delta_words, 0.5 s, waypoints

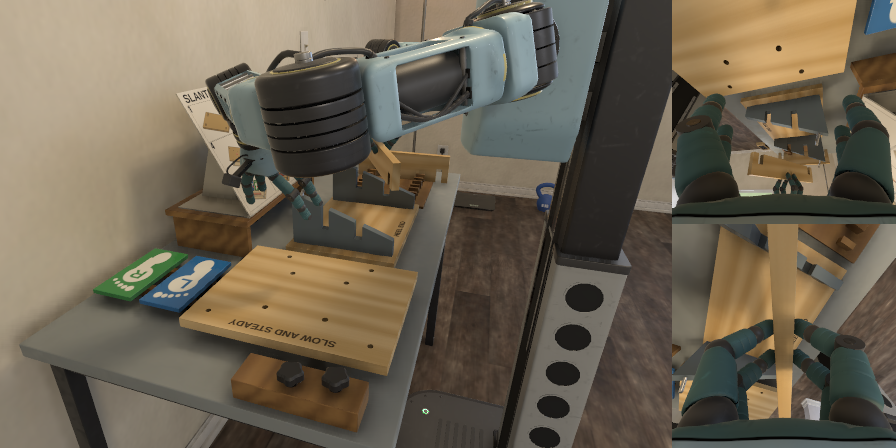R 111 286 1092, 1 100 -1, 99 -1 13, 12, tips 18 -14 129, 19 14 130, -19 14 130, -19 -14 130. L -99 293 745, 23 91 35, -83 0 56, 112, tips 19 66 131, 19 -66 131, -19 -66 131, -19 66 131. Base. Camera 499, 0 42 91, 100 0 0

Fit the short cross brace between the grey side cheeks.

R left 13 down 46 near 66 cw 26 close 12t500519492i500470483m500471483r500529483 L right 0 tipaway 0
